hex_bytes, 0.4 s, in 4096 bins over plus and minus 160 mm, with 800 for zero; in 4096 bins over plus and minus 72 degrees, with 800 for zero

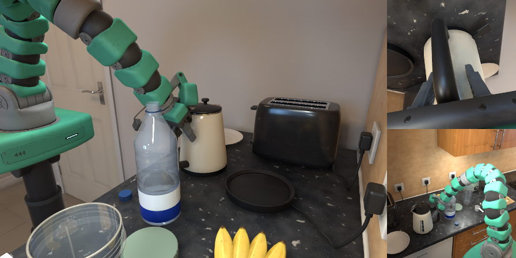R -31 252 669, 39 82 42, -72 -1 69, 49. Camera 385, -1 33 94, 100 2 0

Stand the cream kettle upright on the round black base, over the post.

8058018027FC7FF801FFF
